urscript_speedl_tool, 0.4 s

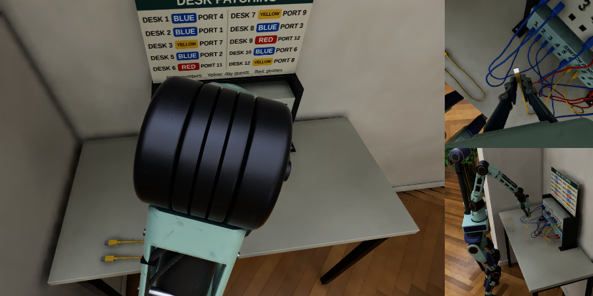R -44 640 460, -21 94 28, 41 -18 90, 13. Base. Camera 820, 1 77 64, 100 -2 0

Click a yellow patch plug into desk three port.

speedl(in_tool([0.072, 0.088, -0.009, -0.10, -0.11, 0.70]), a=5)
rq_move(255)
set_base([0.000, 0.000, 0.000])
